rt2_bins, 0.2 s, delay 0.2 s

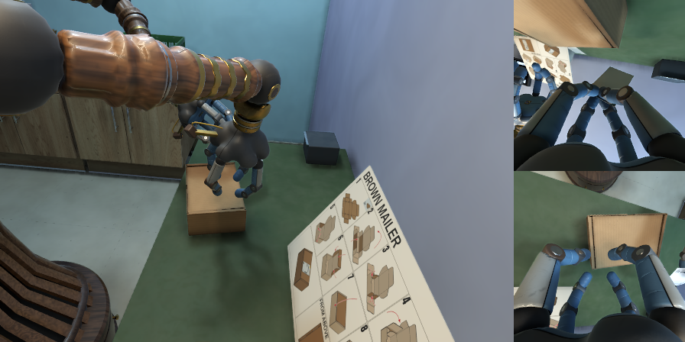R 721 -128 964, -17 20 -96, 70 72 3, 52, tips 0 -36 179, 35 0 179, 0 35 179, -36 0 179. L 742 95 975, 76 -51 -40, 0 61 -79, 0, tips 0 9 179, 15 1 177, 2 -9 178, -11 -2 179. Base. Camera 667 -807 1453, 15 82 -55, 99 -13 6

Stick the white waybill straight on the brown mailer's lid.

0 128 128 128 128 128 128 187 128 128 128 128 128 128 128 128 128 128 128 128 104 102 126 128 128 132 255 128 128 128 127 128 128 127 129 127 129 128 127 128 128 128
